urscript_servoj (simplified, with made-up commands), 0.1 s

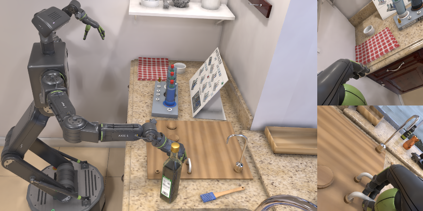R joints 83 76 -87 73 82 -41 11, 561 -563 55, 14 -2 -99, 98 -17 14, 5, tips 14 38 125, 23 57 126, 6 58 125, -10 41 57, -22 41 52. L joints 113 107 -62 131 103 -98 26, 259 403 251, 0 -1 -100, -100 0 0, 96, tips 15 12 123, 21 -106 124, 4 -106 125, -13 -107 122, -28 -104 102. Torso joints 421. Base. Camera 203 -1473 1022, 22 79 -57, 97 -22 7
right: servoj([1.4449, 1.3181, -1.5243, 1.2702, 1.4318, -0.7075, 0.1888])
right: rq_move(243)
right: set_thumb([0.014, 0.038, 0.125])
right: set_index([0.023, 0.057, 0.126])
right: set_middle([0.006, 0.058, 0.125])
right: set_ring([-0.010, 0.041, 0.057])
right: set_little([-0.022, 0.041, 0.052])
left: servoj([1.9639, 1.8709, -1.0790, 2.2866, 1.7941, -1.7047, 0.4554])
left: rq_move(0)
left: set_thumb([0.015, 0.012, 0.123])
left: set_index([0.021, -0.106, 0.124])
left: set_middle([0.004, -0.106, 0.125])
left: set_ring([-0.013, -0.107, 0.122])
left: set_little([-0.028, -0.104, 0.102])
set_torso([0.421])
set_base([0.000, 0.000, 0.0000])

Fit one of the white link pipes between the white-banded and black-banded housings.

right: servoj([1.4634, 1.3229, -1.5109, 1.2799, 1.4275, -0.7391, 0.1876])
right: rq_move(255)
right: set_thumb([0.017, 0.057, 0.117])
right: set_index([0.021, 0.045, 0.122])
right: set_middle([0.005, 0.051, 0.122])
right: set_ring([-0.010, 0.042, 0.057])
right: set_little([-0.022, 0.042, 0.051])
set_base([0.000, 0.000, 0.0002])
